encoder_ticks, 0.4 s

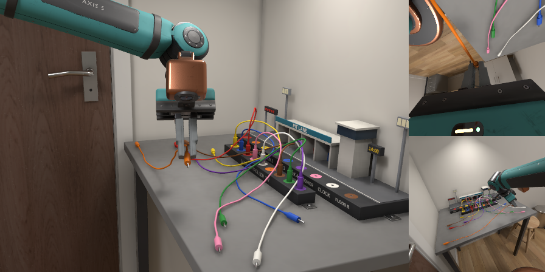R joints -7 -12 119 -34 87 116, 489 -76 129, -13 -58 -81, 97 -23 1, 10. Camera 292 -757 342, 31 92 -25, 95 -32 1
1973,1912,3406,1659,3034,3373,10

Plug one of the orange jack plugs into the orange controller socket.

2052,1958,3260,1973,3028,3528,0
